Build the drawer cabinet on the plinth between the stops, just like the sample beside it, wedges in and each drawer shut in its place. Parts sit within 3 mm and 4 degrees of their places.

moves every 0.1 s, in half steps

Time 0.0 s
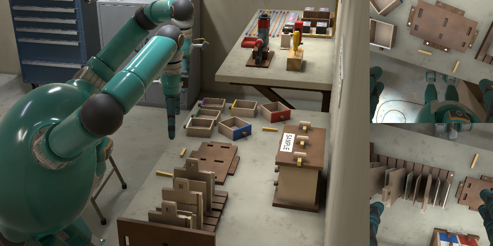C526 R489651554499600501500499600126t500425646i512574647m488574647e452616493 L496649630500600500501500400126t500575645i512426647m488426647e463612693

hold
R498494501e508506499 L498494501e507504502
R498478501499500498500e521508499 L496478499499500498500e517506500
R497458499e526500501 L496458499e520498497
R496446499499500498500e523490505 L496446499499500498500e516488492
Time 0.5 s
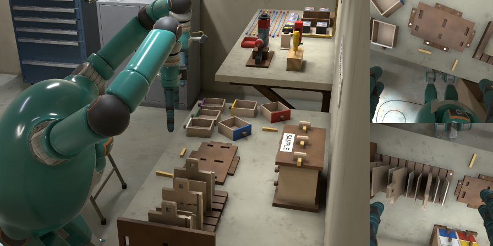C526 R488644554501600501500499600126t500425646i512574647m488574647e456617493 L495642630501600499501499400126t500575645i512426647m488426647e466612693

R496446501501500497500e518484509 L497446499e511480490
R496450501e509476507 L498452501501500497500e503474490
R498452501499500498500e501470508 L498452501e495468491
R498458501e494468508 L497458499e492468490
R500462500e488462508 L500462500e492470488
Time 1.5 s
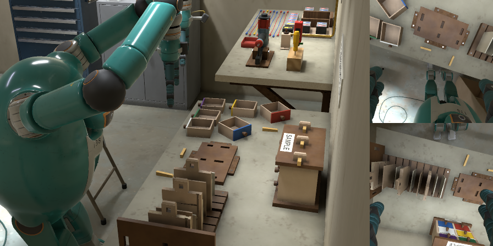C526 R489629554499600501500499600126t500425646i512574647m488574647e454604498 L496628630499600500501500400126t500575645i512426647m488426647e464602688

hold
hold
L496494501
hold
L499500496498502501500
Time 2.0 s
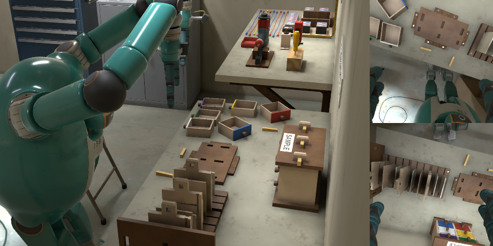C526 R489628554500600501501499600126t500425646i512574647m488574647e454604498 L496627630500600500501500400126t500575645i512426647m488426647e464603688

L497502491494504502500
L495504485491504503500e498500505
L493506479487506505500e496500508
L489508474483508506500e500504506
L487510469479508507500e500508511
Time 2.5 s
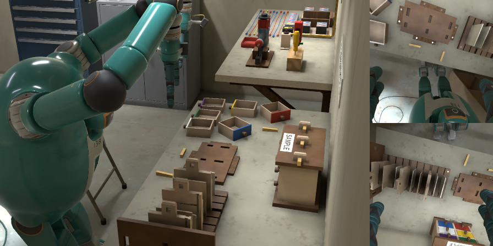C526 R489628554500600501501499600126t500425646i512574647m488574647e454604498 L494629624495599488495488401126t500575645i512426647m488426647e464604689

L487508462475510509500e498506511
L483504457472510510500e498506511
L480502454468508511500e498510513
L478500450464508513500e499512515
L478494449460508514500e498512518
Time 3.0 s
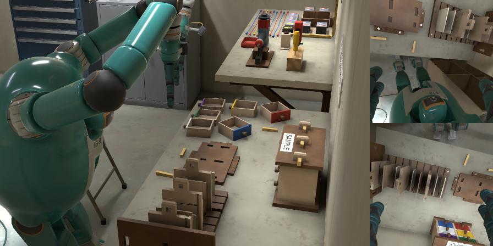C526 R489628554500600501501499600126t500425646i512574647m488574647e454604498 L488630611483590461490459410126t500575645i512426647m488426647e464606692

L479488446459506517500e498514518
L479478446455502518500e498514518
L481474445454498519500e497516520
L486466448451494517500e495516523
L493456451450490520500e493516524
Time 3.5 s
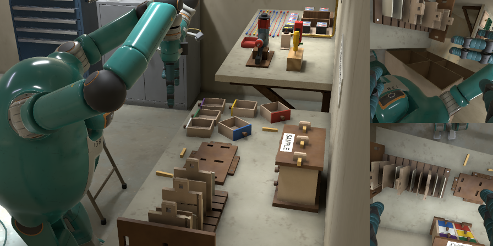C526 R489628554500600501501499600126t500425646i512574647m488574647e454604498 L484622595472562427500424436126t500575645i512426647m488426647e463610697

L504452456449486522500e493518524
L516446462449480522500e493518524
L532446472449474524500e492520526
L546448481452468527500e492518524
L561454493455462529500e490518525
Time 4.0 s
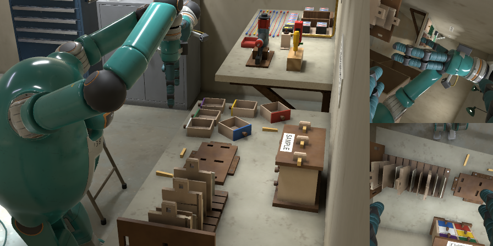C526 R489628554500600501501499600126t500425646i512574647m488574647e454604498 L492607587484516403530407480126t500575645i512426647m488426647e462614703

L576464505459456529500e490520525
L591480518465452532500e490520525
L599494528470448536500e489516523
L598508531477446538500e490510519
L589518530486446537500
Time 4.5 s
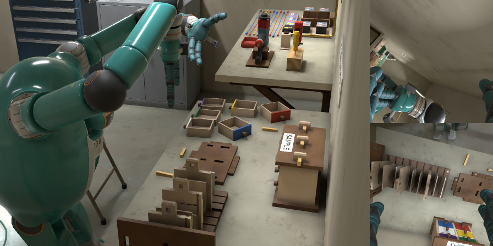C526 R489628554500600501501499600126t500425646i512574647m488574647e454604498 L518604593531491405556421526126t500575645i512426647m488426647e459618709

L581532531493448539500
L572546536497448539500e495494504
L564562543502448542500e496492501
L559572560505448545500e493490505
L555566584503444550500e486484509
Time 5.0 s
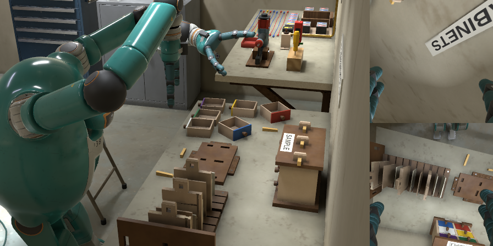C526 R489628554500600501501499600126t500425646i512574647m488574647e454604498 L537620607572511431562446556126t500575645i512426647m488426647e457617710

L549556614497438552500
L537548635493434551500
L520544641490432550500
L501546642490432550500e469476520
L482546636490434548500e468476518
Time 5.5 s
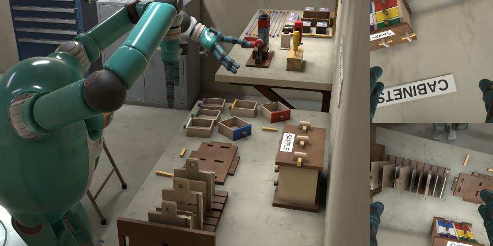C526 R489628554500600501501499600126t500425646i512574647m488574647e454604498 L543635645586547480534477591126t500575645i512426647m488426647e450612716

L463544630492436543500e470482517
L449542624494438543500e470484517
R500502500 L436540618494440543500e470486517
L423534625495442544500
L414532634495450546500
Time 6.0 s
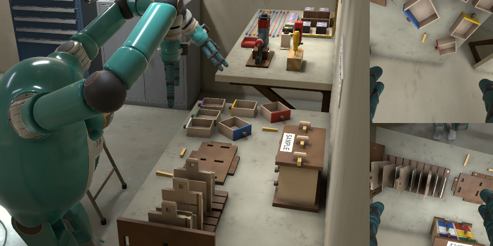C526 R489628554500600501501499600126t500425646i512574647m488574647e454604498 L527645676564575516490488599126t500575645i512426647m488426647e440608722

L411530633493460545500
L412526616489470542500
L413522597486476537500
L418516580484482533500
L422510566484486531500
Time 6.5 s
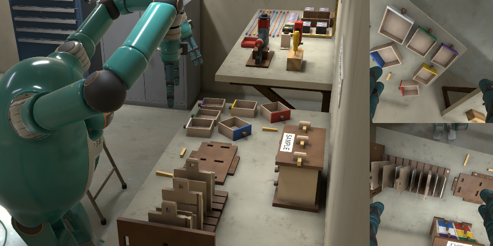C526 R489628554500600501501499600126t500425646i512574647m488574647e454604498 L500653707524595517467492594126t500575645i512426647m488426647e423611732

L425506552484488527500
L432504541485490522500
L440502534486492520500
L450500526487492517500
L458500519490494514500
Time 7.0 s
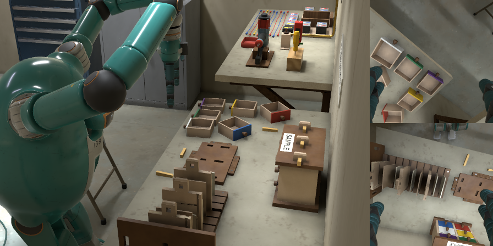C526 R489628554500600501501499600126t500425646i512574647m488574647e454604498 L482653716505600505460498591126t500575645i512426647m488426647e412613736

L465500515491496510500
L474498509492498507500
L483498506
L494500502499500503500
hold
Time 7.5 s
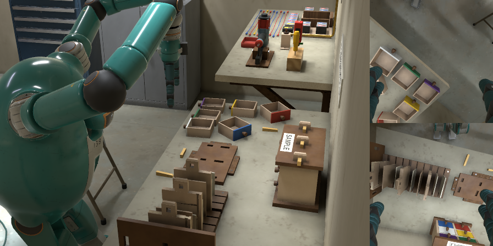C526 R489628554500600501501499600126t500425646i512574647m488574647e454604498 L477653718500600500459500591126t500575645i512426647m488426647e408614737

hold
hold
hold
B501504502
B503511505
B505519509
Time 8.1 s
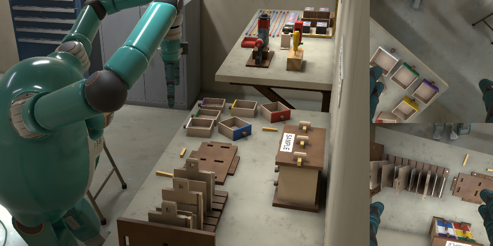C526 R490628556500600501500499600126t500425646i512574647m488574647e455604500 L477653720500600500458500591126t500575645i512426647m488426647e407614739

B506526511
B507530513
B507531514
B507530514
B507528513
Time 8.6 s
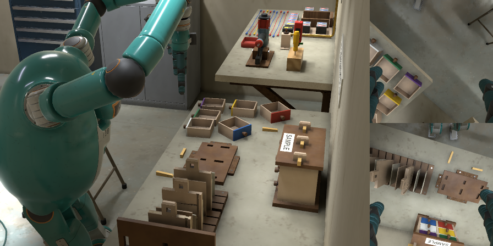C526 R496628577500600501495499600126t500425646i512574647m488574647e464604519 L474653741500600500454500589126t500575645i512426647m488426647e404614755

B506523510
B504516507
B501508504
hold
hold
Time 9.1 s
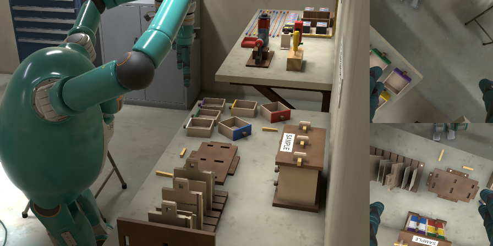C526 R498628588500600500493500600126t500425646i512574647m488574647e468604528 L473653750500600500451500587126t500575645i512426647m488426647e402614763

hold
hold
hold
hold
hold
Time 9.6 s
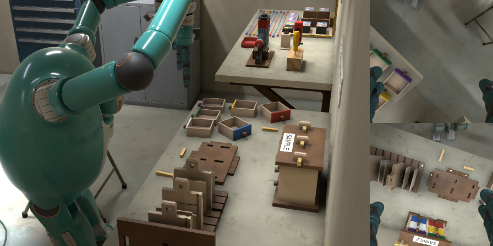C526 R498628587500600501493499600126t500425646i512574647m488574647e467604528 L473653750500600500452500587126t500575645i512426647m488426647e402614763

hold
hold
R499502498t500501500i500499500m500499500
R499514479500504500500t500509500i500491500m500491500e481496477
R497530456500508500500t500512500i500488500m500488500e461492455
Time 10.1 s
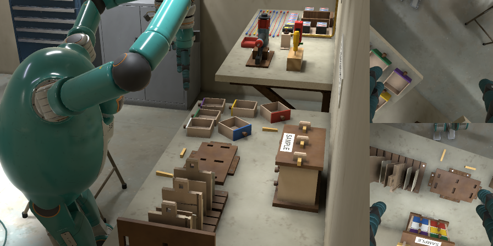C526 R498630584500600500495499600120t500431646i512568647m488568647e466604526 L473653750500600500452500587126t500575645i512426647m488426647e402614763

R494546428500514500500t500511500i500489500m500489500e439490437
R493558409500516500500t500508499i500490499m500490499e431506425
R492564399500516500500t500506500i500489500m500489500e433526424
R492566395501516502500t500506500i500489500m500489500e432536429
R492564395500516500500t500506500i500488500m500488500e429534436
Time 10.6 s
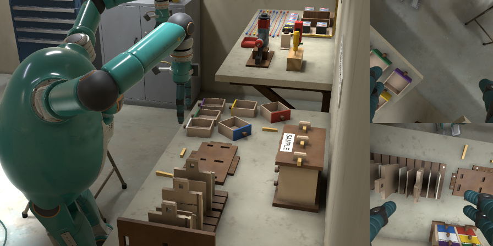C526 R496647558500600501509499600090t500443646i512550647m488550647e448608507 L473653750500600500452500587126t500575645i512426647m488426647e402614763

R490564393500516500500t500507500i500489500m500489500e426530446
R490566395500516500500t500508500i500489500m500489500
R491564397500516500500t500508500i500488500m500488500
R492562401500516500500t500509500i500488500m500488500
R493562413500514500500t500509500i500488500m500488500
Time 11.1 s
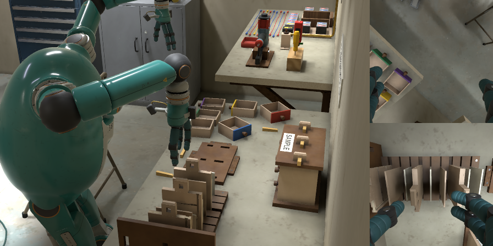C526 R493665530500600501524499597060t500455646i512533647m488533647e429615495 L473653750500600500452500587126t500575645i512426647m488426647e402614763

R494554443500510500500t500509500i500488500m500488500
R498542471t500511500i500489500m500489500
R501524491t500512500i500494500m500494500
Rt500512500i500496500m500496500
Rt500512500
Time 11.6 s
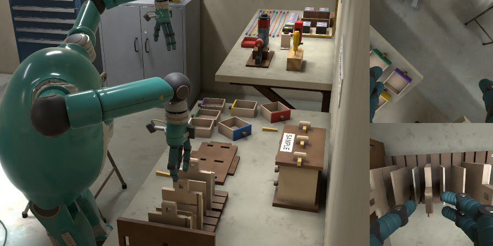C526 R493672524500600501527499596032t500472646i512521647m488521647e424616493 L473653750500600500451500587126t500575645i512426647m488426647e402614763

Rt500507498i500493498m500493498
Rt500504500i500499500m500499500
Rt500502500
hold
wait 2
R497510497498502501500
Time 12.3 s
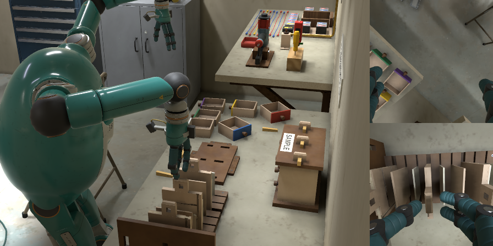C526 R493672524500600501527499596024t500479646i512519647m488519647e424616493 L473653750500600500452500587126t500575645i512426647m488426647e402614763

R495524493
R496540495
R499552498
R500558500
R501556502t500504500i500495500m500495500
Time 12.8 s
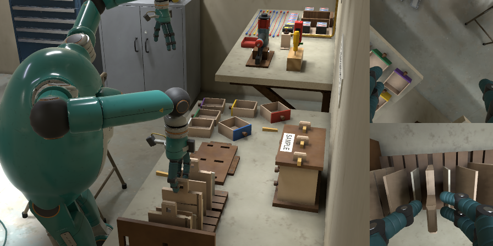C526 R492682523499600500528500596024t500479645i512520647m488520647e424618493 L473653750500600500452500587126t500575645i512426647m488426647e402614763

R501534502t500505500
R500514500t500505500i500494500m500494500
Rt500505500i500494500m500494500
Rt500505500i500494500m500494500
Rt500505500i500494500m500494500
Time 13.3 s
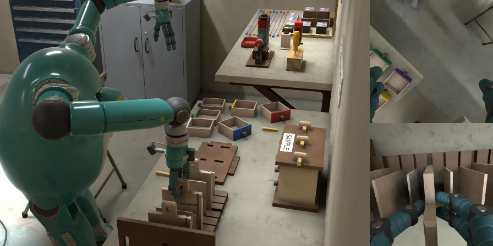C526 R492688523500600500528500596010t500485646i512512647m488512647e425618493 L473653750500600500452500587126t500575645i512426647m488426647e402614763

Rt500505498i500496498m500496498
Rt500516492i500488494m500488494
Rt500526486i500480490m500480490
R500500500t500528483i500478488m500478488
Ri500478489m500477489
R500496500t500527484
R500474500
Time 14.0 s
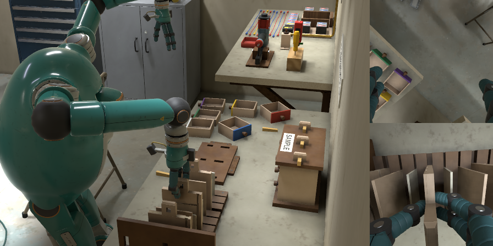C526 R492688523499600500528500596006t500488645i512510646m488510646e425618493 L473653750500600500452500587126t500575645i512426647m488426647e402614763

R500448500
R499420509
R498398518
R498386524
R500382530
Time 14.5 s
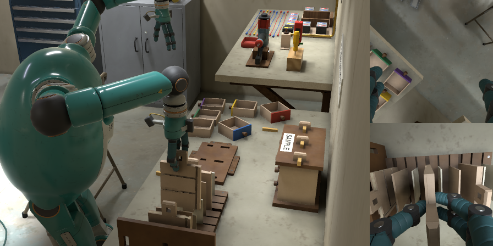C526 R492669526500600500528500596006t500488645i512510646m488511647e425616494 L473653750500600500452500587126t500575645i512426647m488426647e402614763

R503386544
R508396559500500500500e552474526
R517422583
R526448603
R532480614502500499500
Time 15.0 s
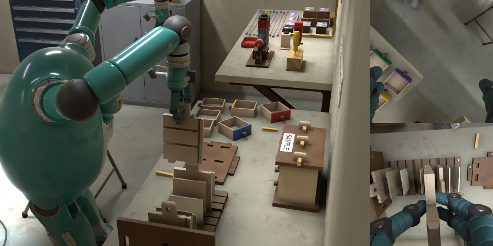C526 R495641546500600500528500596006t500488645i512510646m488511647e441610502 L473653750500600500452500587126t500575645i512426647m488426647e402614763

R533500618
R535516617
R535522617502500499500e572488566
R534528615
R534530615504500499500
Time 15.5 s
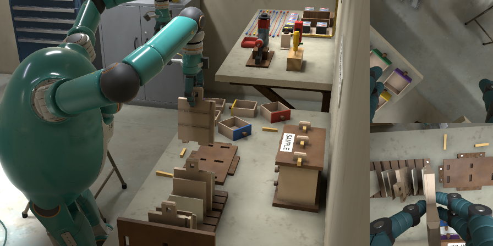C526 R505645578500600501528499596006t500488645i512510646m488511647e462607519 L473653750500600500452500587126t500575645i512426647m488426647e402614763

R534540613
R533542611
R532546609e551508584
R532550608
R533556605t500526485i500477488m500476487
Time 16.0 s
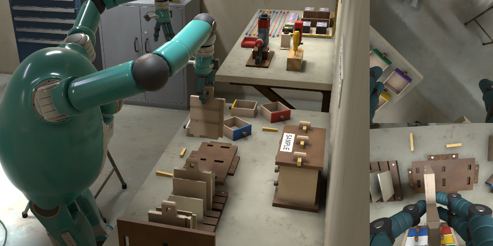C526 R514658608500600502528498596006t500488645i512511646m488511647e478610542 L473653750500600500452500587126t500575645i512426647m488426647e402614763

R532562603504500499500
R529564600
R529564600e523530596
R529560594
R524554581
